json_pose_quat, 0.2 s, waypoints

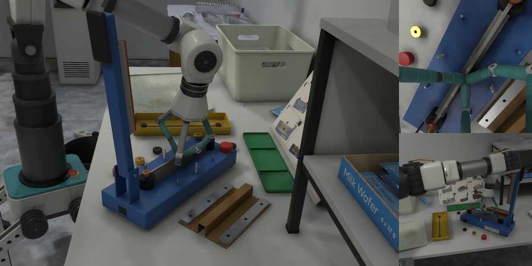R 220 -681 758, -6 18 -98, 40 -90 -19, 1, tips 0 -8 168, 5 4 167, -6 4 167. Base. Camera -184 -1440 1282, 46 76 -45, 87 -50 4
{"arm": {"position": [0.220, -0.681, 0.758], "rotation": [0.094, -0.974, -0.206, 0.013], "gripper": 0.001, "thumb": [0.000, -0.008, 0.168], "index": [0.005, 0.004, 0.167], "middle": [-0.006, 0.004, 0.167]}, "base": [0.000, 0.000, 0.000]}

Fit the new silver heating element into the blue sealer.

{"arm": {"position": [0.221, -0.683, 0.755], "rotation": [0.005, -0.978, -0.208, -0.011], "gripper": 0.000, "thumb": [0.000, -0.005, 0.166], "index": [0.003, 0.002, 0.165], "middle": [-0.003, 0.002, 0.166]}}
